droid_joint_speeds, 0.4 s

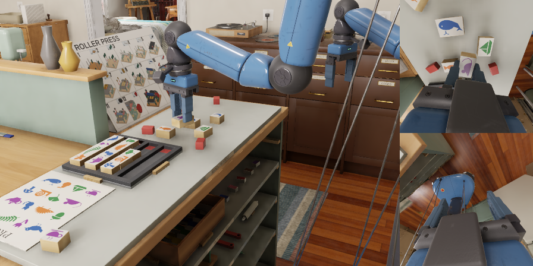R joints 0 -17 130 0 -113 0, 314 -216 106, 0 0 -100, 0 -100 0, 94. L joints 20 3 106 0 -108 -102, 427 341 79, 0 -1 -100, -99 -14 0, 33. Torso joints 793. Base. Camera -480 929 456, 76 -54 -37, -59 -81 -3

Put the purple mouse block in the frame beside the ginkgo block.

[0.00, 0.00, 0.00, 0.00, 0.00, 0.00, 0.00, 0.66, 0.16, -0.20, 0.01, 0.03, -0.15, 0.75, 0.000, 0.000, 0.000, 0.000]
